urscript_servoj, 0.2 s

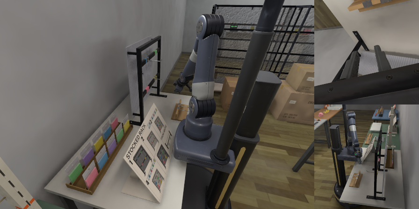R joints 60 15 129 -16 -5 -44, 254 -331 228, 34 -56 -76, 11 82 -56, 34. Torso joints 510. Base. Camera 87 706 749, 25 -81 -53, -95 -30 1
servoj([1.0547, 0.2543, 2.2509, -0.2812, -0.0804, -0.7622])
rq_move(177)
set_torso([0.510])
set_base([0.000, 0.000, 0.0000])

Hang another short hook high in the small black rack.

servoj([1.1811, 0.4190, 2.3094, -0.4878, -0.3284, -0.6904])
